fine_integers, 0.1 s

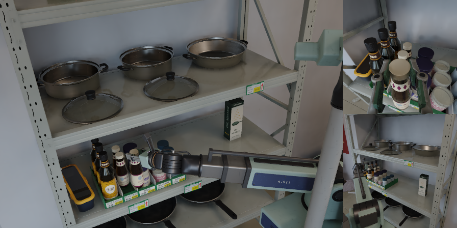R 526 579 252, 90 34 -28, 35 -94 0, 34. Base. Camera -533 889 1075, 78 -36 -51, -44 -89 -5
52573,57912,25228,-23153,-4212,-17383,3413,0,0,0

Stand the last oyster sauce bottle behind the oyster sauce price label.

54253,59610,25074,-24432,-1584,-18423,0,0,0,0
